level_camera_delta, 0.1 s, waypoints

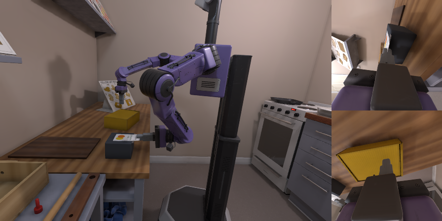R -308 236 1144, 0 100 0, 17 0 99, 0. L -101 299 683, -99 8 -11, 8 100 1, 0. Base. Camera 377, 2 23 97, 100 -7 0

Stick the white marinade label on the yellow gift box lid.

R500500500498500500500 L500464500500500499499 B500500500
